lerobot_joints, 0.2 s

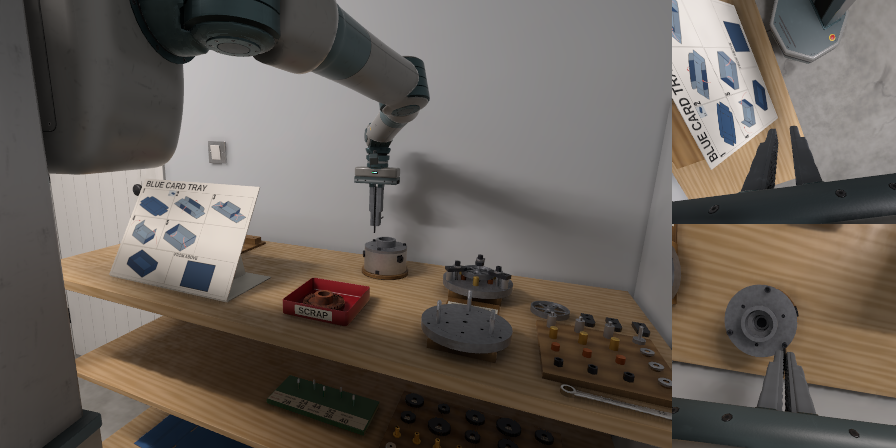R joints 84 26 -104 48 -83 73 -150, 783 -306 144, 0 0 -100, 14 99 0, 4. L joints 103 72 -90 133 101 -96 129, 424 360 368, 0 0 -100, -93 37 0, 19. Torso joints 895. Base. Camera -370 -477 390, 95 24 -21, 25 -97 1
{"right_j1.pos": 83.6, "right_j2.pos": 25.9, "right_j3.pos": -104.3, "right_j4.pos": 48.1, "right_j5.pos": -82.8, "right_j6.pos": 73.2, "right_j7.pos": -150.3, "right_grip.pos": 3, "left_j1.pos": 102.8, "left_j2.pos": 72.0, "left_j3.pos": -90.0, "left_j4.pos": 132.6, "left_j5.pos": 100.9, "left_j6.pos": -96.1, "left_j7.pos": 129.4, "left_grip.pos": 15, "t1.pos": 894.8, "forward.pos": 0.0, "left.pos": 0.0, "turn_left.pos": 0.0}

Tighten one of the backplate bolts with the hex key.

{"right_j1.pos": 82.3, "right_j2.pos": 25.4, "right_j3.pos": -104.3, "right_j4.pos": 47.0, "right_j5.pos": -83.0, "right_j6.pos": 72.0, "right_j7.pos": -150.8, "right_grip.pos": 0, "left_j1.pos": 102.8, "left_j2.pos": 72.0, "left_j3.pos": -90.0, "left_j4.pos": 132.7, "left_j5.pos": 100.9, "left_j6.pos": -96.1, "left_j7.pos": 129.5, "left_grip.pos": 15, "t1.pos": 894.9, "forward.pos": 0.0, "left.pos": 0.0, "turn_left.pos": 0.0}
